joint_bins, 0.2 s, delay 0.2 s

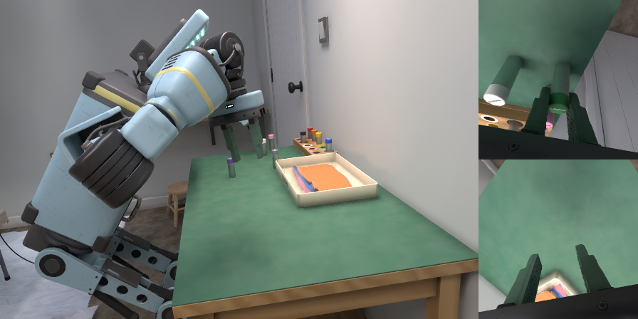R joints 144 79 -72 121 104 -115 -17, 398 -407 986, 14 -7 -99, -87 47 -16, 45. L joints 134 66 -93 127 -109 79 -117, 520 290 855, 48 0 -88, 0 100 0, 22. Torso joints 265. Base. Camera 331 -1109 1178, 7 96 -27, 99 -10 -11

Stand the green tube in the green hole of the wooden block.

128 128 128 128 128 128 128 104 136 127 137 124 141 137 125 42 128 128 128 128
